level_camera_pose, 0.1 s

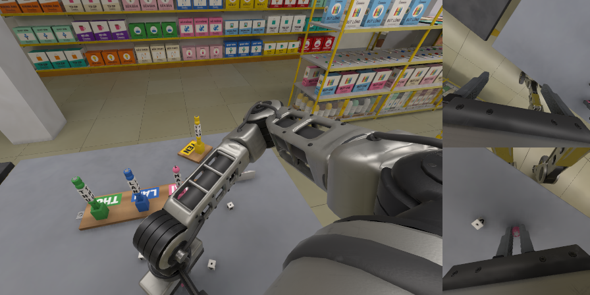R -85 483 122, 0 100 0, -57 0 -82, 15. L -506 294 -51, 0 100 0, 77 0 63, 110. Base. Camera 496, 0 65 76, 100 0 0
R479621280500600500443500418015 L374573237500600500577500563110 B500500500

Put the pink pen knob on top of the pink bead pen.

R479617282500600500443500418000
